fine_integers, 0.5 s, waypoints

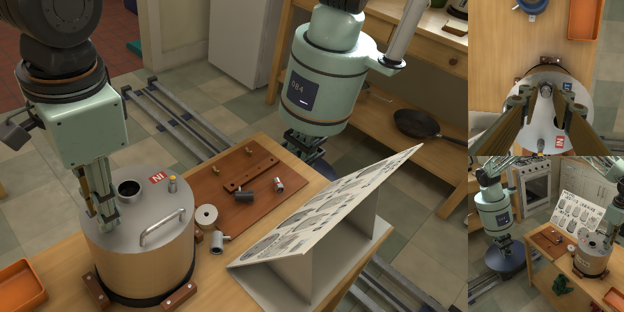R 989 213 255, 0 0 -100, -5 -100 0, 29. Camera 1094 581 720, -54 -49 -69, -73 68 9
98875,21254,25475,-31367,756,-17,2899

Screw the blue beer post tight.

98877,21288,25452,-29110,-11869,-70,2903
